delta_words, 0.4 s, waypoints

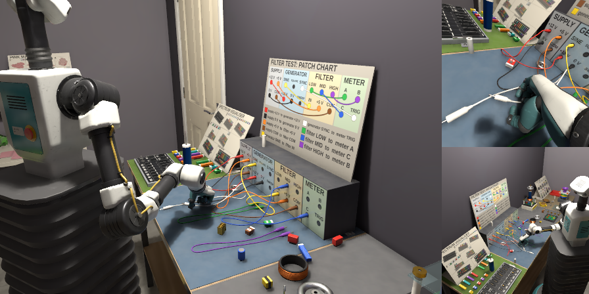R -120 630 1168, -26 95 15, 50 0 86, 11, tips 18 29 107, 18 66 108, 6 44 74, -10 40 66, -21 39 59. Base. Camera 637, -1 32 95, 100 3 0

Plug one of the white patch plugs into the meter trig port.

R left 13 down 11 away 6 ccw 8 close 1t500500500i500500500m500500500r500500500l500500500 B500500500
